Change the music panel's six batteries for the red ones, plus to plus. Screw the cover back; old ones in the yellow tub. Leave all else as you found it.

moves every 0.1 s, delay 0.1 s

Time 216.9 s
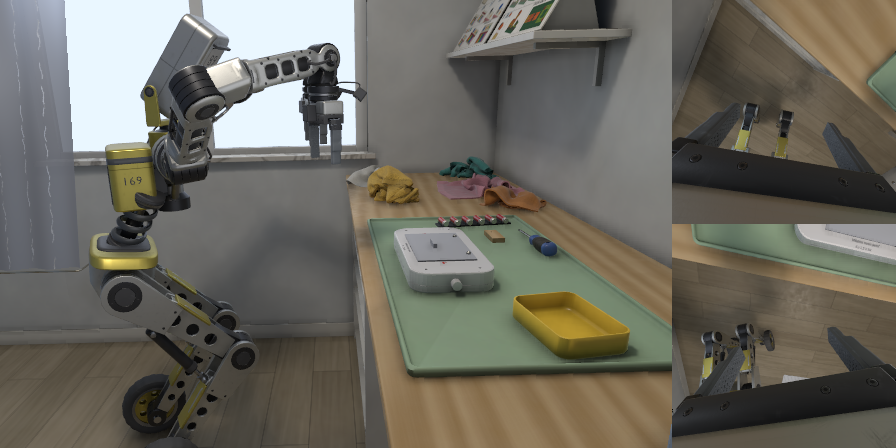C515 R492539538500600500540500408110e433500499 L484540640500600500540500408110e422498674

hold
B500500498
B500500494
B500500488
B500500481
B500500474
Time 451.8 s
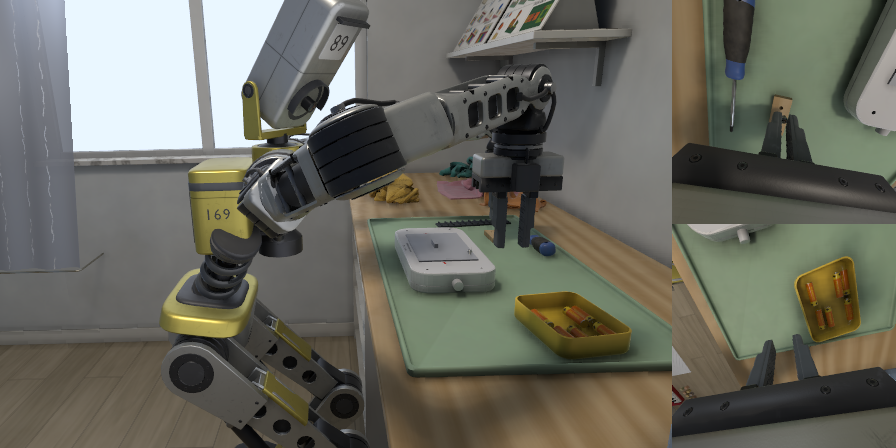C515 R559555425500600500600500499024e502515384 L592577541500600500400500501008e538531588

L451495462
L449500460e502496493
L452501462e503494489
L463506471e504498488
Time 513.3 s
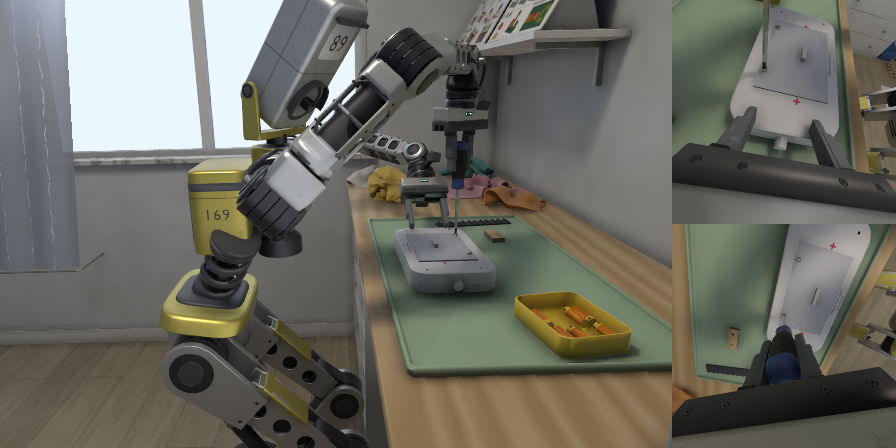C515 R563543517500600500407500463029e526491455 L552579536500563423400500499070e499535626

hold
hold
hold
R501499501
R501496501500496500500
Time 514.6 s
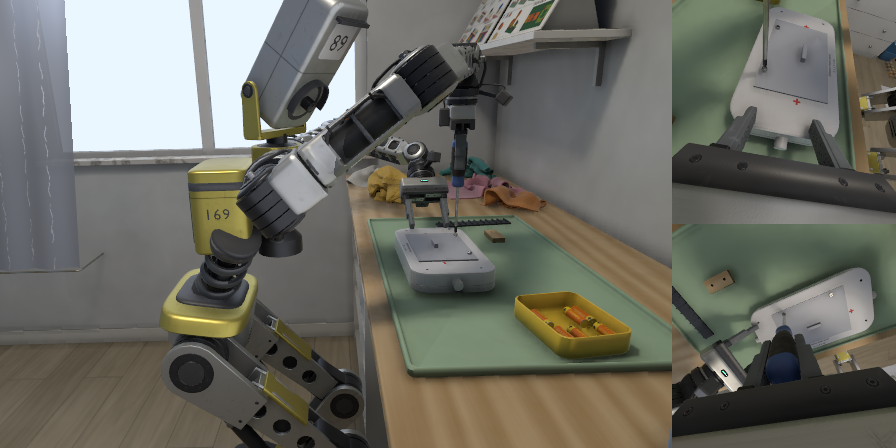C515 R563542517500600500505500400029e532498453 L552579536500563423400500499070e499535626

R501500501500442501500e506509500
R500500501500442501500
R500501501500442500500
R501501500500442500500e505509499
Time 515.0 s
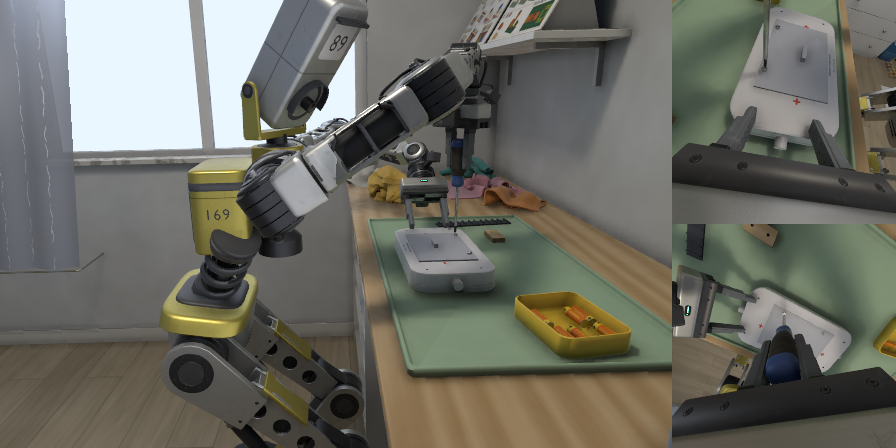C515 R563542517500600500573500431029e534501453 L552579536500563423400500499070e499535626

R500500500500442500500
R500500501500442500500
R500501500500442500500e504507500
R500501500500442500500
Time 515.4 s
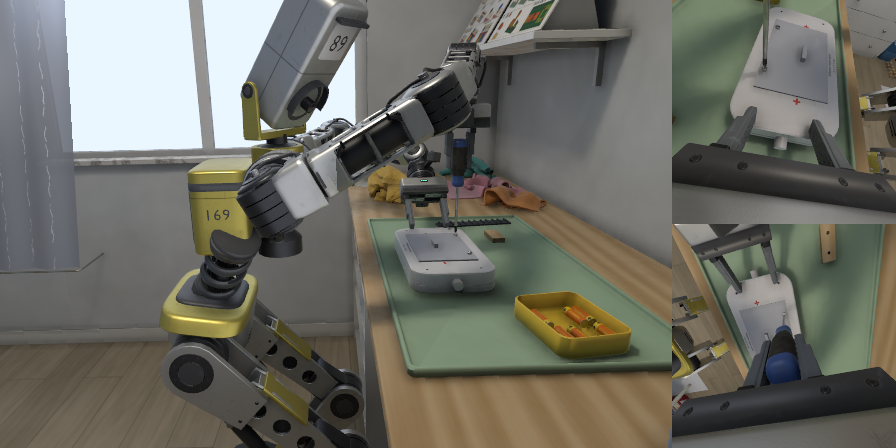C515 R563542517500600500599500511029e537506453 L552579536500563423400500499070e499535626

R500500500500442500500
R501500500500442500500e500500500
R501500500500442500500e498497499
R501500500500442500500e499499498
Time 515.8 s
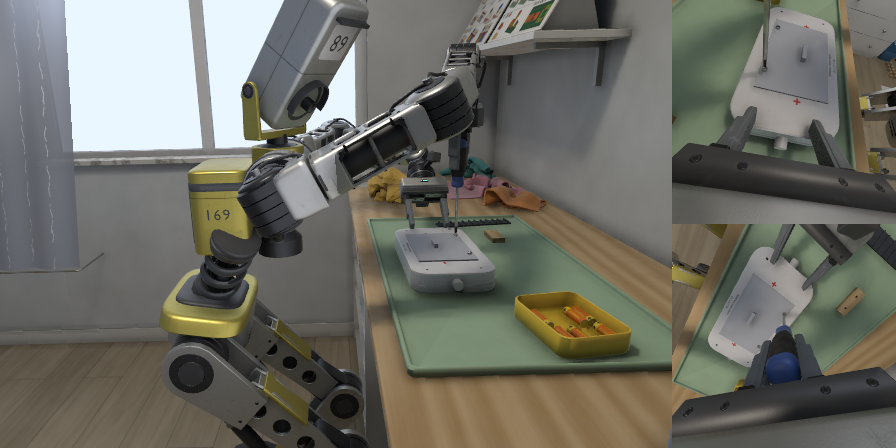C515 R563542517500600500546500589029e538508453 L552579536500563423400500499070e499535626

R501502500500441500500e500499499
R500502500500445500500
R500504500500466500500
R501506500500492501500
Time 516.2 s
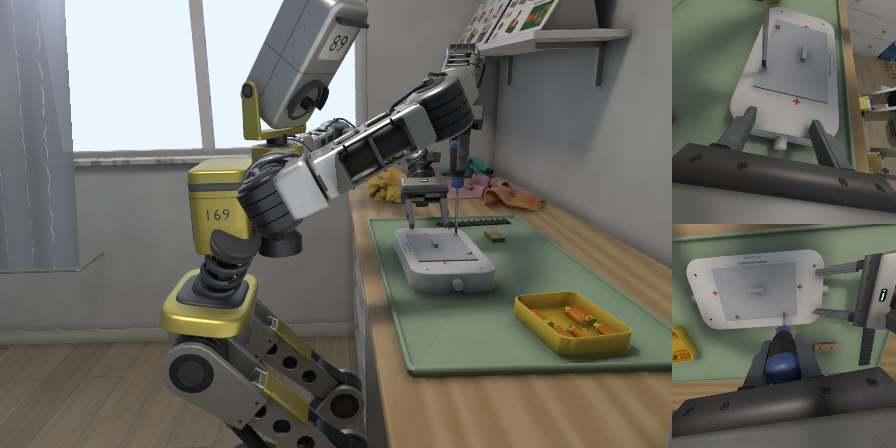C515 R562543517500600500478500598029e538508452 L552579536500563423400500499070e499535626

R501504500500522500500e498496499
R501503501500546500500e496491499
R501503501500557500500
R501503501500559500500e496492500
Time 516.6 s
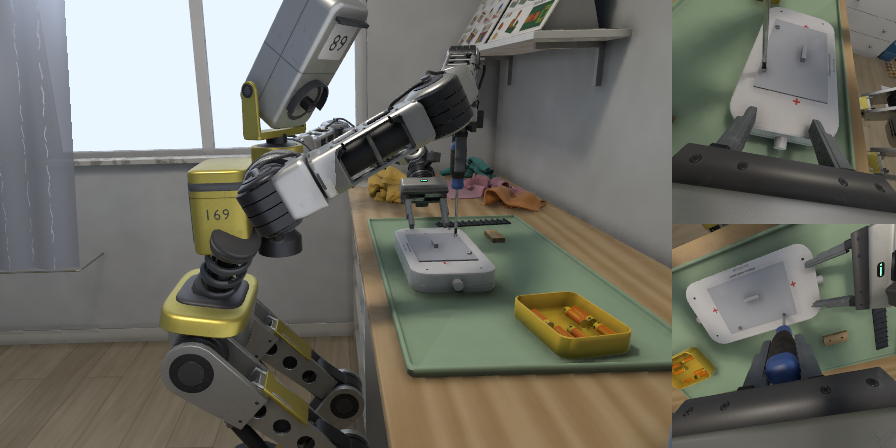C515 R562543517500600500518500598029e538507452 L552579536500563423400500499070e499535626

R501503501499559500500
R501503501499560500500e494491501
R502503500500560500500
R502503500500559500500e493490501
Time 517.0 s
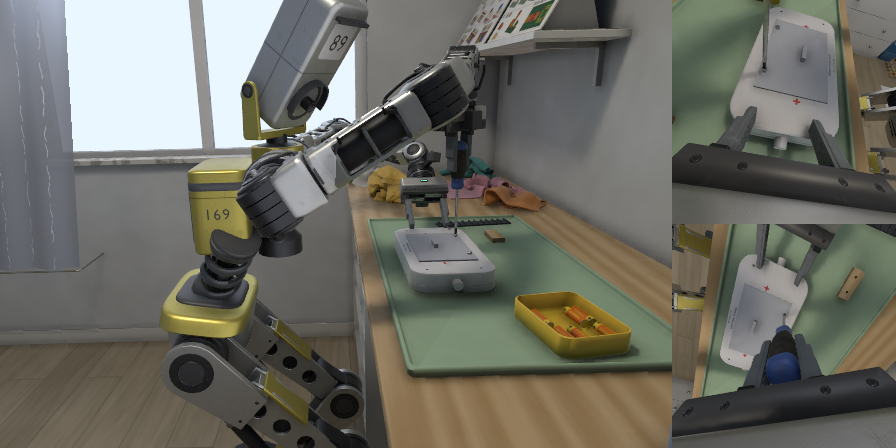C515 R563543517500600500587500549029e536504452 L552579536500563423400500499070e499535626

R502503500500559500500
R501503501499559500500e493489503
R501503501499560500500
R501503500499560500500
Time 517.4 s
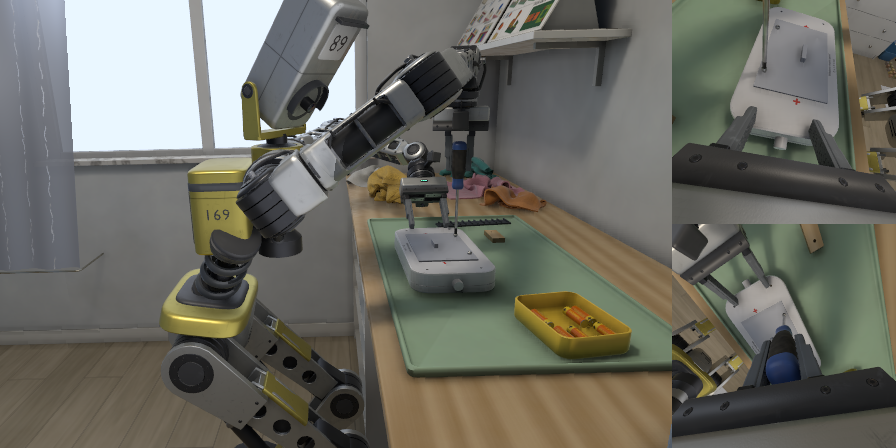C515 R563543517500600500594500465029e533499452 L552579536500563423400500499070e499535626

R501503500500559500500
R501503500500559500500e493491503
R501503500500559500500
R501503500500559500500e490489505
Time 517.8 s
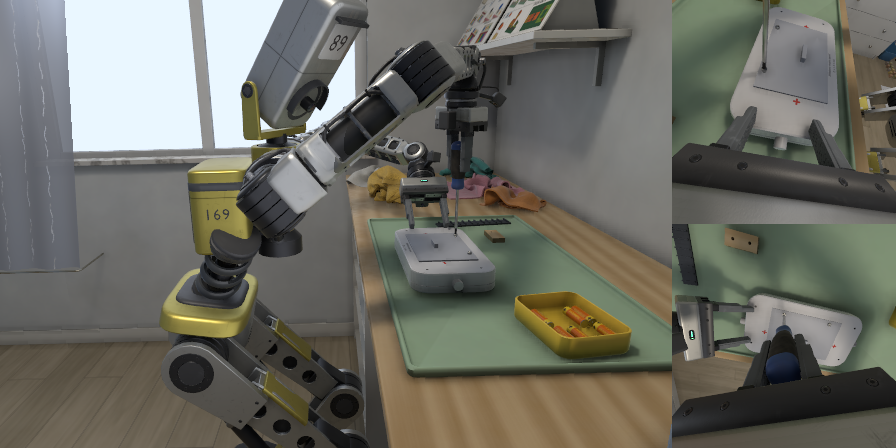C515 R563543517500600500523500403029e530495453 L552579536500563423400500499070e499535626

R501503500500560501500
R501503500500560500500
R501503500500559500500
R501503500500559500500e497497502
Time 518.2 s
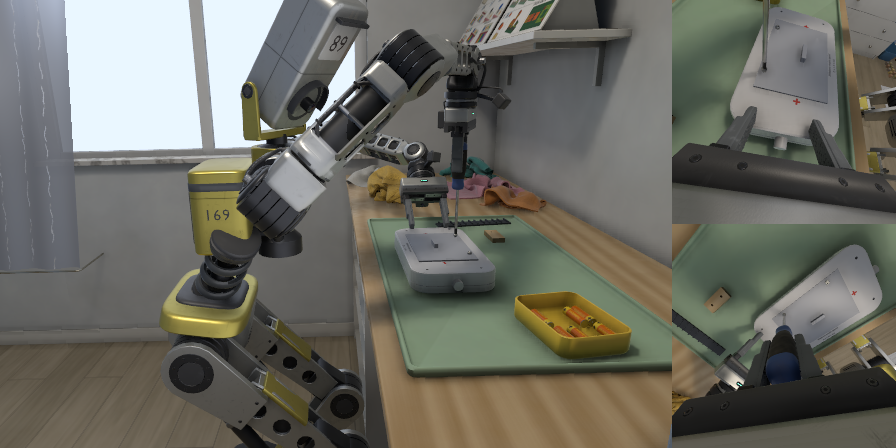C515 R563544517500600500449500414029e526492455 L552579536500563423400500499070e499535626

R501503501500560500500e501501500
R501503501500556500500
R501503500500535500500
R501503500500513500500
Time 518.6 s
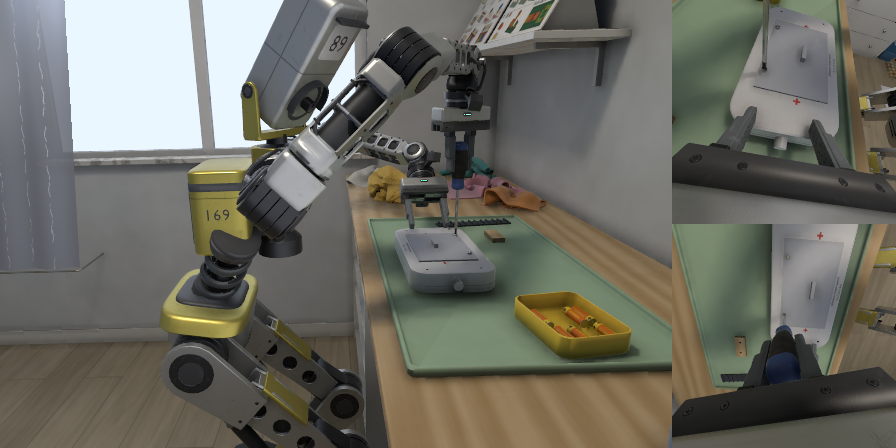C515 R563544517500600500403500477029e525491455 L552579536500563423400500499070e499535626

hold
hold
R501499501
R501497501500497500500
R501496501500477500500
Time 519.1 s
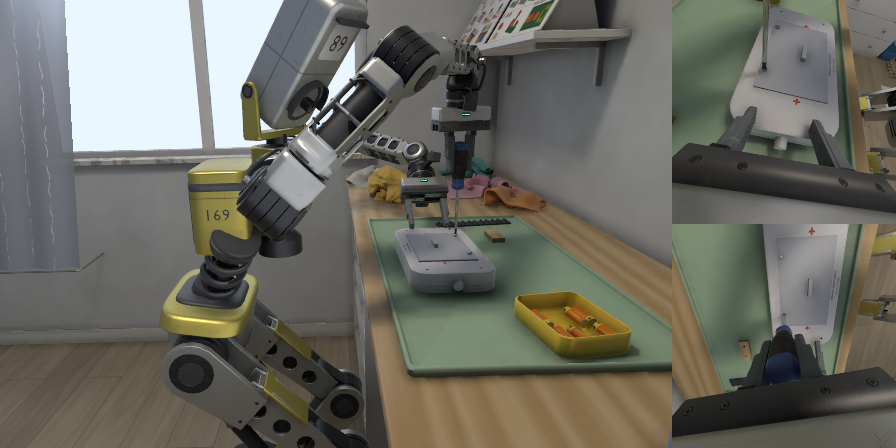C515 R563543517500600500402500482029e525490456 L552579536500563423400500499070e499535626

R501498500500455500500e508507496
R501500500500444500500
R501500500500442500500e510510496
R501501500500442501500
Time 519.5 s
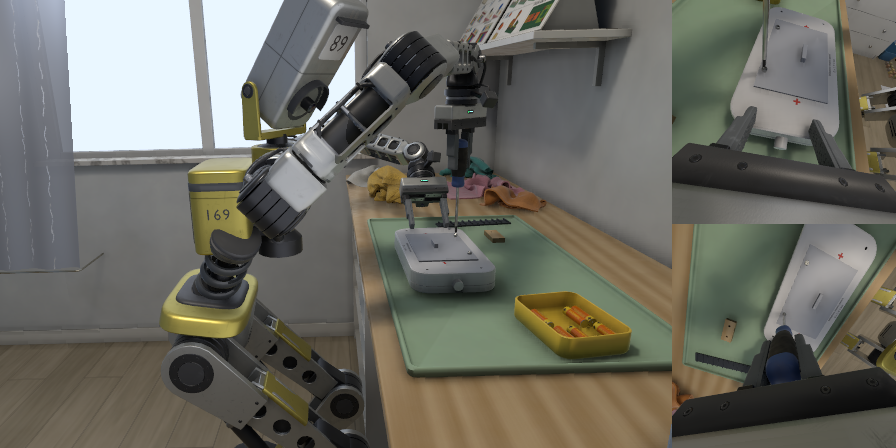C515 R563542517500600500427500432029e528493454 L552579536500563423400500499070e499535626

R501501501500442501500e508510498
R501501501500442500500
R500500501500442500500
R501500500500442500500e507510498
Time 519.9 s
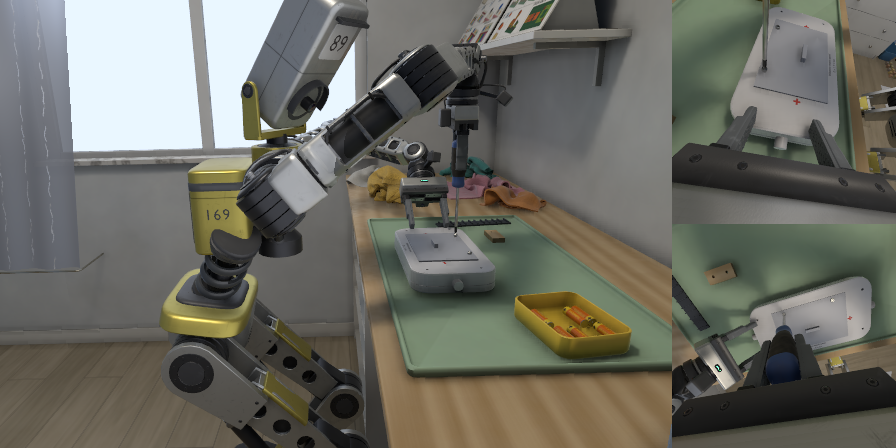C515 R563542517500600500505500400029e532498453 L552579536500563423400500499070e499535626

R501500500500442500500
R500500501500442500500e506509499
R500501501500442500500
R500501500500442500500e505508500
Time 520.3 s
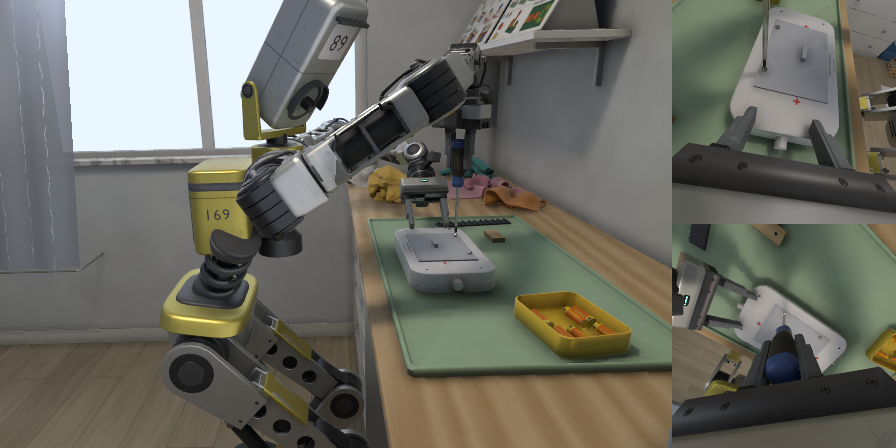C515 R563542517500600500579500439029e535502452 L552579536500563423400500499070e499535626

R500501500500442500500
R500500500500442500500
R501500500500442500500e504507501
R501500501500442500500
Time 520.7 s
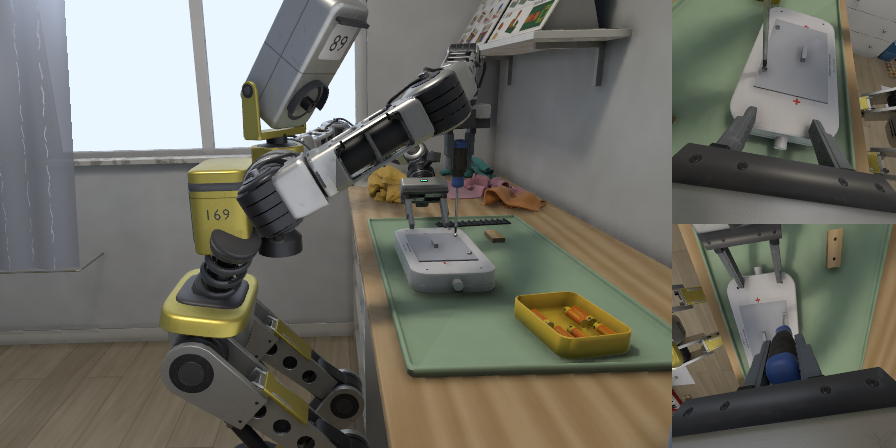C515 R563542517500600500598500522029e538506452 L552579536500563423400500499070e499535626

R500501501500442500500e502504501
R500501500500441500500e499499499
R501500499500441500500
R501500500500442500500e500499499
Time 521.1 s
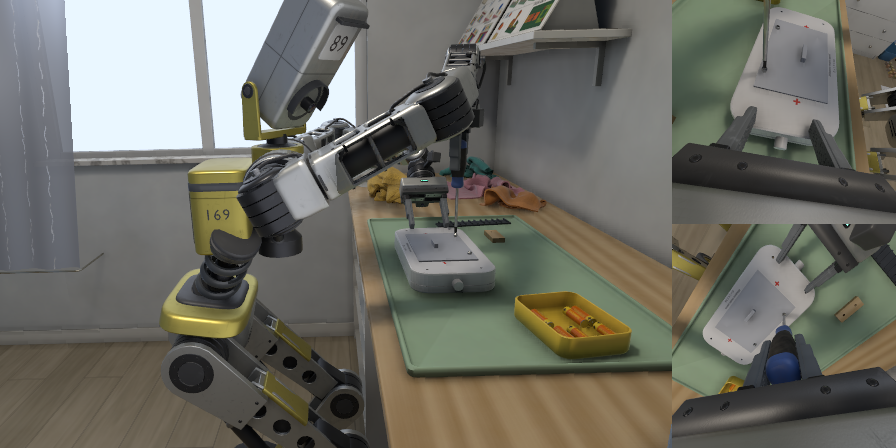C515 R563543517500600500546500589029e538508452 L552579536500563423400500499070e499535626

R501502500500446500500e499497499
R500504500500466500500
R500506500500492500500
R501505500500522500500
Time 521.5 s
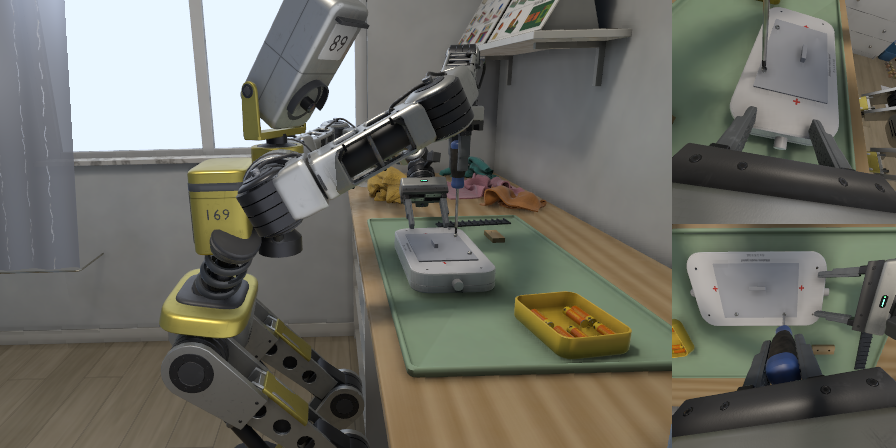C515 R562543517500600500476500597029e538508452 L552579536500563423400500499070e499535626

R501503501500546500500e497493500
R501504501500557501500
R501504501500559500500e495491500
R501503501499559500500e494490501
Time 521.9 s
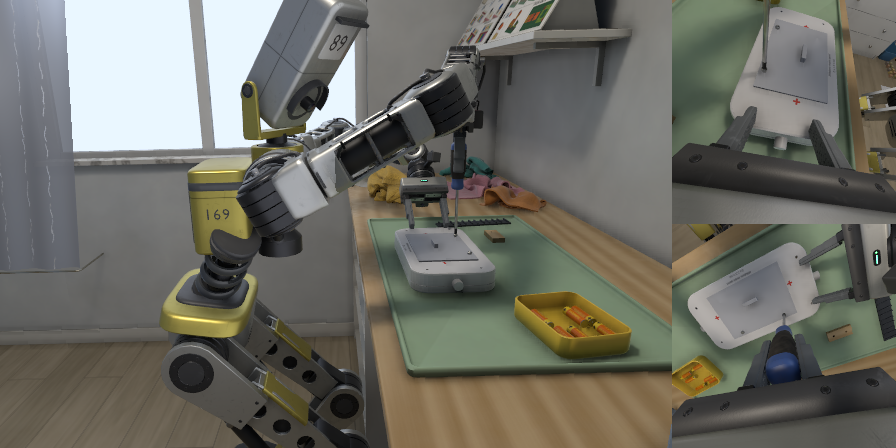C515 R563544517500600500529500596029e537506452 L552579536500563423400500499070e499535626

R501503501499559501500
R502503501500560500500e494491501
R501503500500560500500
R501503500500559500500e494490502
